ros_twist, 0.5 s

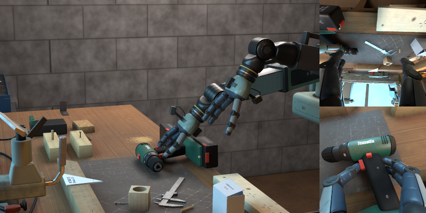R 755 -61 40, 68 -9 -73, -14 -99 -1, 52, tips 0 -36 145, 12 30 146, -12 35 146. L 662 149 173, 52 -1 -86, 2 100 0, 126, tips 0 75 146, 12 -74 147, -12 -74 147. Camera 1273 1494 542, -30 -93 -21, -95 31 0

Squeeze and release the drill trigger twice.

right_twist: {linear: {x: 0.001, y: 0.002, z: -0.001}, angular: {x: -0.01, y: 0.00, z: 0.00}}
right_gripper: {position: 0.075}
right_thumb: {thumb_x: 0.000, thumb_y: -0.033, thumb_z: 0.003}
right_index: {index_x: 0.000, index_y: 0.045, index_z: 0.003}
right_middle: {middle_x: 0.000, middle_y: 0.037, middle_z: 0.002}
left_twist: {linear: {x: 0.000, y: 0.000, z: 0.000}, angular: {x: 0.00, y: 0.00, z: 0.00}}
left_gripper: {position: 0.126}
left_thumb: {thumb_x: 0.000, thumb_y: 0.000, thumb_z: 0.000}
left_index: {index_x: 0.000, index_y: 0.000, index_z: 0.000}
left_middle: {middle_x: 0.000, middle_y: 0.000, middle_z: 0.000}
